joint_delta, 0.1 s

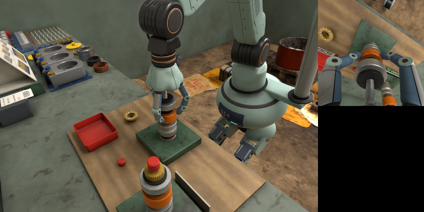R joints -11 11 90 -3 68 -77, 466 88 996, 1 0 -100, 2 100 0, 53, tips 0 -34 146, 29 17 146, -30 18 146. Torso joints 156. Base. Camera 734 474 1365, -43 -68 -60, -81 58 -7

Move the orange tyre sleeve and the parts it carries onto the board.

R500500500500500500484t500523491i473484487m528483487 B500500500
